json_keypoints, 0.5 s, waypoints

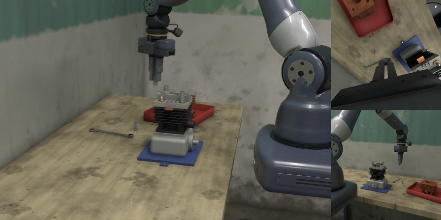R 495 -248 951, 1 0 -100, -92 39 -2, 11. Base. Camera 203 1101 1238, 18 -94 -27, -98 -20 3
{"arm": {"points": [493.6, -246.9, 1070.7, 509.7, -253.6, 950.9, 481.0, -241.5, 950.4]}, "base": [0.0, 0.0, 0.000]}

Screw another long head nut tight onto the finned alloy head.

{"arm": {"points": [442.7, -198.0, 1111.8, 453.7, -199.2, 991.9, 433.7, -198.3, 991.8]}, "base": [-0.1, 0.0, 0.000]}
